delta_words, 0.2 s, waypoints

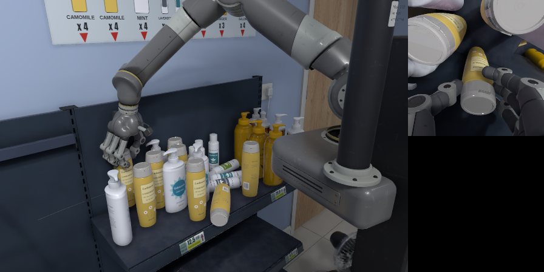R -285 395 921, -20 97 14, -55 0 -83, 49, tips 0 -34 175, 30 18 174, 0 39 179, -30 35 178. Base. Camera 601, -1 33 94, 100 3 0

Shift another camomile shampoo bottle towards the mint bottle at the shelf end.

R up 10 tipaway 0 close 14t500527491i500500500m500476495r500481495
